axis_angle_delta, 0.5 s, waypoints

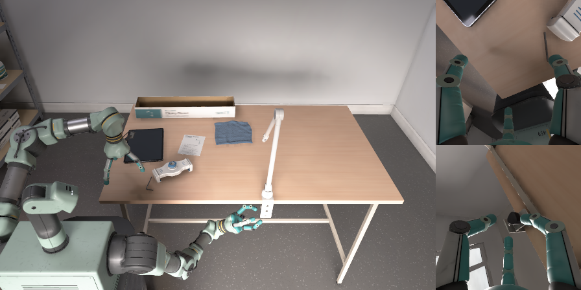R 390 -617 591, -19 -77 61, 18 59 79, 49, tips 0 -32 147, 28 16 146, -28 16 146. L 447 -71 816, 0 0 -100, 0 -100 0, 142, tips 0 82 147, 71 -41 147, -71 -41 147. Camera -525 -430 1712, 78 -2 -62, -1 -100 1

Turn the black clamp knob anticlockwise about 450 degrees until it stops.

right position: 0.3 -0.3 0.3; rotation: -0.17 -0.09 -0.98 10.3; gripper: 4.9; thumb: 0.0 0.0 -0.1; index: 0.0 0.0 0.0; middle: 0.0 0.0 0.0
left position: 0.0 0.0 0.0; rotation: -0.82 -0.43 -0.38 0.1
